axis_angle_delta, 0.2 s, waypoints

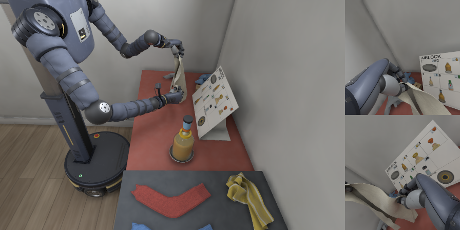R 589 27 966, 19 98 -9, 98 -19 -2, 0, tips 14 39 125, 21 51 126, 4 50 126, -12 47 122, -28 49 109. L 592 152 1103, 47 10 -87, -65 -63 -42, 0, tips 18 -34 126, 20 -47 120, 6 -35 93, -12 -81 122, -27 -83 109. Base. Camera 508 -848 1572, 5 72 -69, 100 0 8

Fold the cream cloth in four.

right position: 0.0 -0.8 0.6; rotation: -0.19 -0.18 0.96 4.2; thumb: 0.3 1.9 -0.7; index: -0.1 -1.1 -0.4; middle: 0.0 -0.5 -0.3; ring: 0.0 0.0 0.0; little: 0.0 0.0 0.0
left position: -0.1 -0.1 -0.3; rotation: 0.00 0.00 -1.00 3.5; thumb: -0.1 -0.5 -0.1; index: 0.0 0.3 -0.2; middle: 0.1 0.1 -0.2; ring: 0.0 0.0 0.0; little: 0.0 0.0 0.0
base: 0.0 0.0 0.0
